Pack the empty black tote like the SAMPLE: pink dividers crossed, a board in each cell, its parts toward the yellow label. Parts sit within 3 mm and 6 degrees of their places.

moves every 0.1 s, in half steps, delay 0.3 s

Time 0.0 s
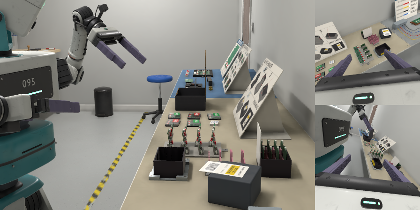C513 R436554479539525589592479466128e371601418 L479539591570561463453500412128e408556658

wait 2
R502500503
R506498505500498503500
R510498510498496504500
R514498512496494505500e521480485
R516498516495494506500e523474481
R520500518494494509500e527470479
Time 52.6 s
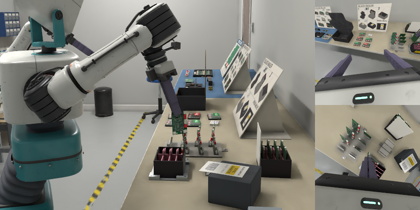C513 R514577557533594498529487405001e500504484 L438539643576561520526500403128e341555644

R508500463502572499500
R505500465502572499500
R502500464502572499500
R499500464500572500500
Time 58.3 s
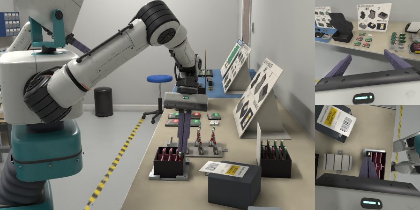C513 R516599528489595471402494518001e499503484 L438539643576561520526500403128e341555644

hold
R500500500500500500510
R500500500500500500507
hold
hold
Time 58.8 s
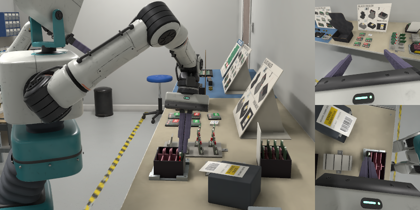C513 R516599528488595471402493518001e500504484 L438539643576561520526500403128e341555644

hold
hold
hold
hold
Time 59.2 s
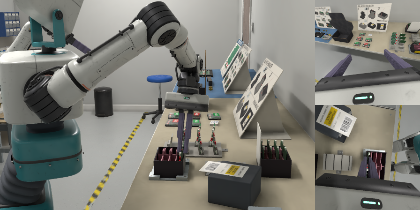C513 R516599528488595471402493518007e500504484 L438539643576561520526500403128e341556644

R500490500
R502476499500500500513
R504456502500498500500
R506446505500492500500
R512460516497476500500
R515482528495458496500
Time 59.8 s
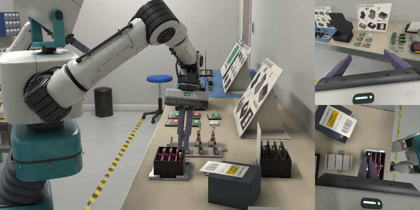C513 R516596528488595471402493518007e499503484 L438539643576561520526500403128e341555644

R520496539494444495500
R521500547494434495500
R522500548495430493500
R521500551497430492500
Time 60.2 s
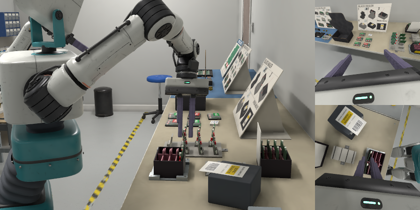C513 R519588533497594467400495494020e497500487 L438539643576561520526500403128e341555644

R520500549497430492500
R519500551499430491500
R517500552500430490500
R516500550500430490500
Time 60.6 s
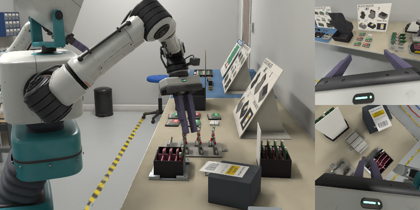C513 R524588544520593468417498444020e495501496 L438539643576561520526500403128e341555644

R511500551503430490500
R509498550504430492500
R507500551504430492500e505496472
R507500551505430494500
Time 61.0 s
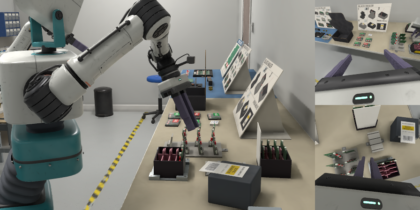C513 R527589555540590483458502409020e494500497 L438539643576561520526500403128e341555644

R503500552505430494500
R500500552507430495500
R498500553509432496500
R498500553509432496500e523530459
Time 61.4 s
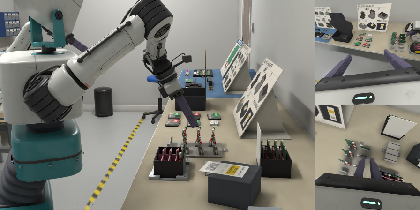C513 R529588566547588510511506401020e496500491 L438539643576561520526500403128e341556644

R495500552508430497500e525538465
R494500553509430499500e530550469
R492500555510430500500
R491500553510430500500
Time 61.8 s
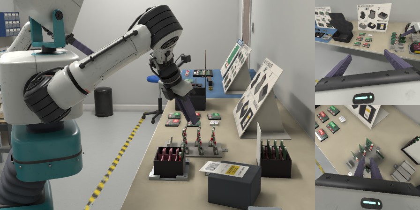C513 R528588577539585535554510417020e501506482 L438539643576561520526500403128e341556644

R491500550508434501500
R490502544508440501500
R490508531506458501500
R496512515504478499500
